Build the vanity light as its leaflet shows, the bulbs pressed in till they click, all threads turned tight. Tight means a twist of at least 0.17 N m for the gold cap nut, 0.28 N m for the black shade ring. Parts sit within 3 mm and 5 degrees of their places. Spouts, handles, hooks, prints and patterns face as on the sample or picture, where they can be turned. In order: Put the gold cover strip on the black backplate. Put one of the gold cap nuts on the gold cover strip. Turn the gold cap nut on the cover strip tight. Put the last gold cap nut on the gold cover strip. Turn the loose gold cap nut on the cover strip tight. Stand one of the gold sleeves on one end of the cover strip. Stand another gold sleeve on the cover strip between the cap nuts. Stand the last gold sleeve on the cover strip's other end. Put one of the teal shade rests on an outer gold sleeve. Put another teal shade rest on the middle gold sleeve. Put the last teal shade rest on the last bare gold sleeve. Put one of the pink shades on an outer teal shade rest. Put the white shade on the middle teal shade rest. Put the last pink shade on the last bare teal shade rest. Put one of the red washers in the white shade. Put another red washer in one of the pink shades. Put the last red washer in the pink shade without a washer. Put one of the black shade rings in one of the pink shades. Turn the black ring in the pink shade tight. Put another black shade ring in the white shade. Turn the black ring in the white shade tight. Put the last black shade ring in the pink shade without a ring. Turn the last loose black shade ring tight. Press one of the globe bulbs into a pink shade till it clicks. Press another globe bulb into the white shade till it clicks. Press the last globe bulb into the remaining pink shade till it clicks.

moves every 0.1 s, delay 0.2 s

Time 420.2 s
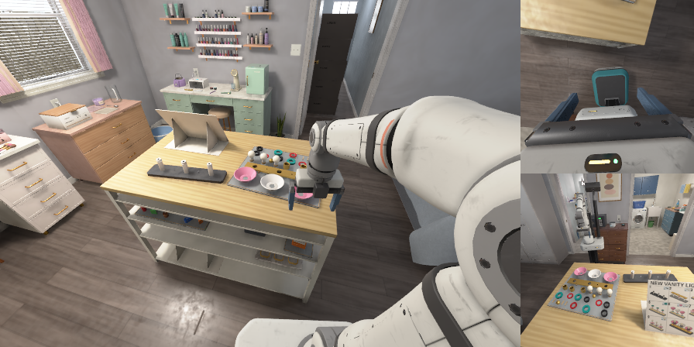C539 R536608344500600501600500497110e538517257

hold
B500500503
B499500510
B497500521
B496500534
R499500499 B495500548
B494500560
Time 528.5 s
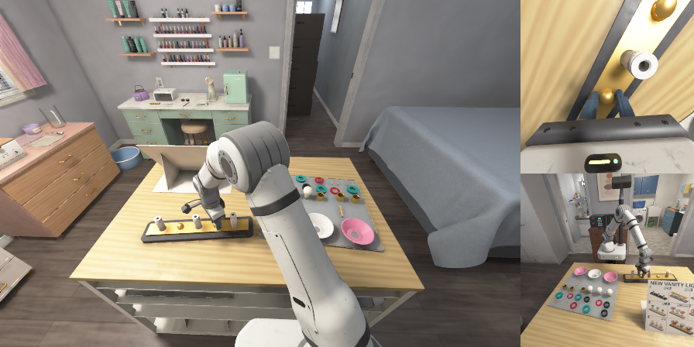C539 R454664369500600500423500564032e497544315

R500500499499443500500
R500500500500443500500
R500500500500447500500
R500499500500466501500
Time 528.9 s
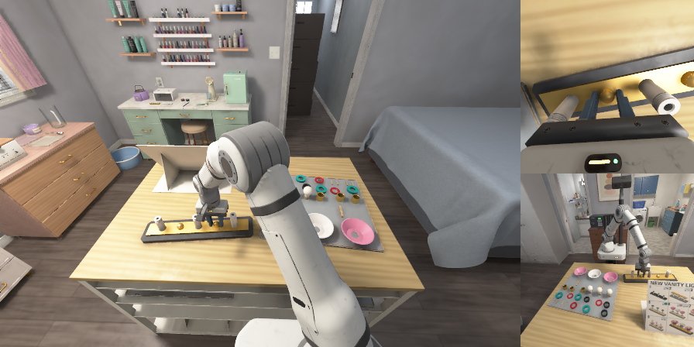C539 R454664369500600500401500486032e497544315

R500499500500487501500
R500500500500498500500
R500500500500500500486
R500500500
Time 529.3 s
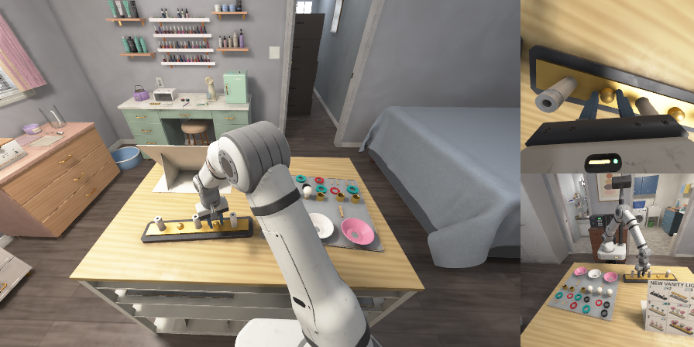C539 R454664369500600500410500457032e497544315

hold
hold
hold
hold
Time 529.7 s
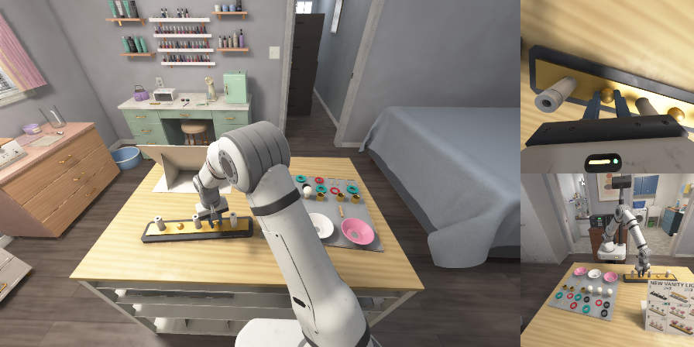C539 R454664369500600500410500457024e497544315

R501500500500500500493
hold
R501500500500500500504
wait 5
R501500500500523499500
R501500500500546499500
R500500500500556500500
R500500500500556500500
R500500500500556499500
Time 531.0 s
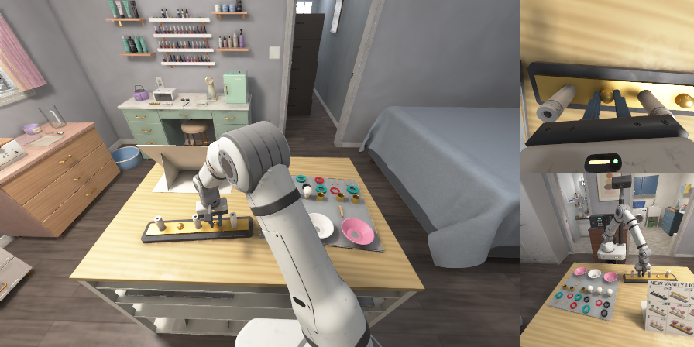C539 R454664369500600500401500488024e497544315

R500500500500556499500
R500500500500556499500
R500500500500556500500
R500500500500556500500
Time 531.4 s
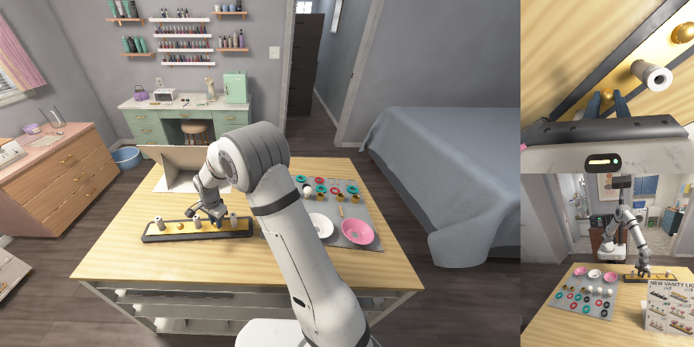C539 R454664369500600500430500572024e497544315

R500500500500556499500
R500500500500556499500
R500500500501556500500
R500500500501557500500
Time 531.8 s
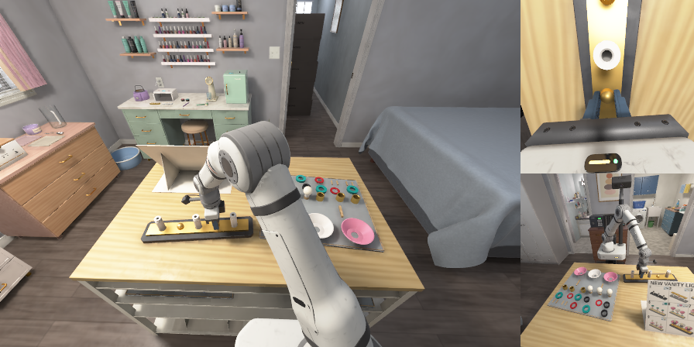C539 R454664369500600500505500600024e497544315

R500500500500557500500
R500500500500556500500
R500500500500556499500
R500500500500556499500
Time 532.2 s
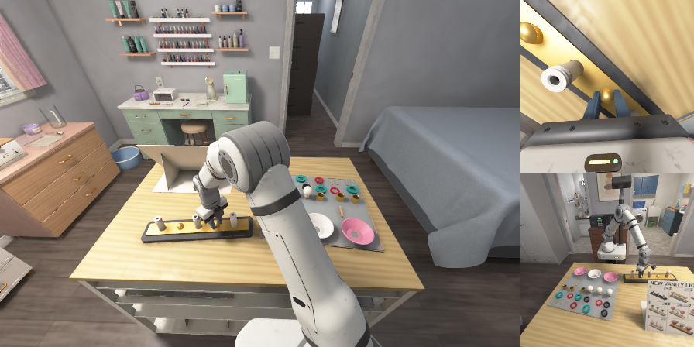C539 R454664369500600500570500572024e497544315

R500500500500556500500
R500500500501556500504
R500500500501557500500
R500500500500558500500
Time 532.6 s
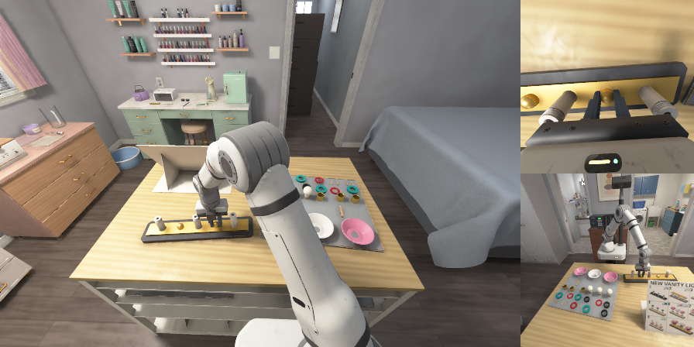C539 R454664369500600500599500489024e497544315

R500500500500557500500
R500500500500557500504
R500500500500557500500
R500500500500557499500
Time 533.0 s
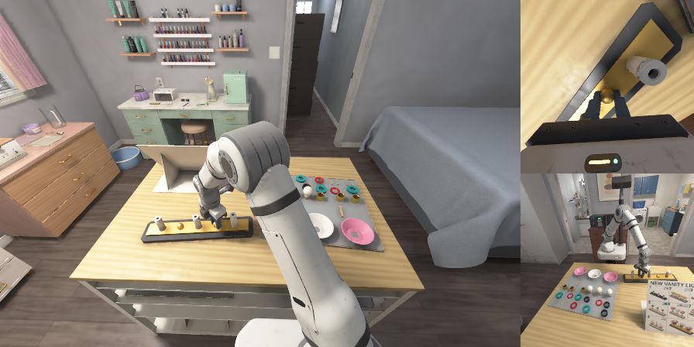C539 R454664369500600500567500425024e497544315

R500500500500557499500
R500500500501556500500
R500500500501553500500
R500500500500537500500
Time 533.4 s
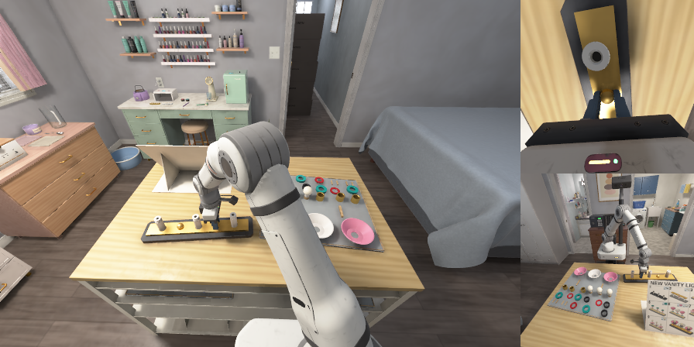C539 R454664369500600500491500400024e497544315

R500500500500518500490
R501500500500510500500
R501500500500509500500
R500500500500506500500
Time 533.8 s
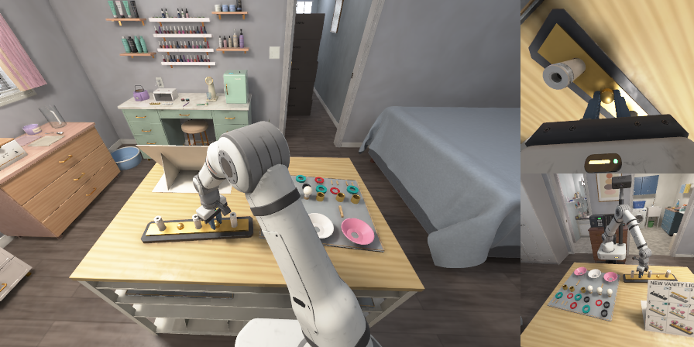C539 R454664369500600500441500420023e497544315

R500500500500502500490
hold
hold
hold
